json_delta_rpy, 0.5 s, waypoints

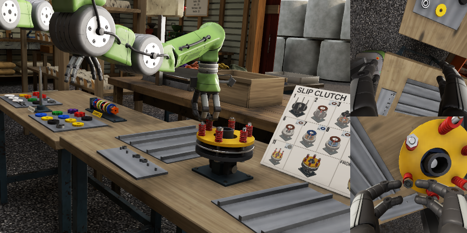R 567 -253 978, 0 0 -100, -69 -73 0, 24, tips 18 -20 131, 18 20 131, -18 19 131, -18 -20 131. L 645 348 1035, 0 0 -100, 100 -3 0, 126, tips 19 74 147, 18 -74 147, -18 -74 146, -18 74 147. Base. Camera -482 -799 1250, 83 52 -22, 54 -84 6

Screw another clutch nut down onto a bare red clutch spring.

{"right": {"position": {"x": -4.7, "y": -14.9, "z": 0.0}, "rotation": {"roll": 0.2, "pitch": 0.3, "yaw": 51.7}, "thumb": {"thumb_x": 0.0, "thumb_y": 0.1, "thumb_z": 0.0}, "index": {"index_x": 0.0, "index_y": -0.1, "index_z": 0.0}, "middle": {"middle_x": 0.0, "middle_y": 0.1, "middle_z": 0.1}, "ring": {"ring_x": 0.0, "ring_y": 0.6, "ring_z": 0.3}}, "left": {"position": {"x": -0.3, "y": 0.0, "z": -0.1}, "thumb": {"thumb_x": -0.2, "thumb_y": -0.7, "thumb_z": 0.8}, "index": {"index_x": 0.0, "index_y": 0.7, "index_z": 0.1}, "middle": {"middle_x": 0.0, "middle_y": -1.0, "middle_z": 0.0}, "ring": {"ring_x": 0.0, "ring_y": 1.5, "ring_z": -0.7}}, "base": {"forward": 0.6, "left": 0.3, "turn_left": 0.0}}
